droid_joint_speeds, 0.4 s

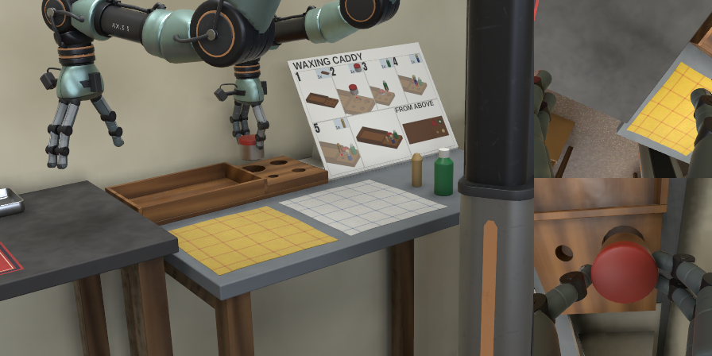R joints 24 4 58 4 -82 25, 537 -273 100, 0 0 -100, 89 -46 0, 50, tips 0 -34 145, 12 34 146, -12 33 146. L joints 24 0 78 0 -101 90, 544 237 205, 0 0 -100, 0 -100 0, 126, tips 0 75 145, 12 -74 147, -12 -74 147. Torso joints 941. Base. Camera -374 1144 510, 50 -82 -29, -86 -51 -5

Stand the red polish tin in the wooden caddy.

[0.04, -0.01, -0.18, -0.01, 0.14, -0.01, 0.72, 0.000, 0.000, 0.000, 0.000, 0.000, 0.000, 0.000, 0.000, 0.000, 0.00, 0.00, 0.00, 0.00, 0.00, 0.00, 0.00, 0.000, 0.000, 0.000, 0.000, 0.000, 0.000, 0.000, 0.000, 0.000, 0.000, 0.000, 0.000, 0.000]
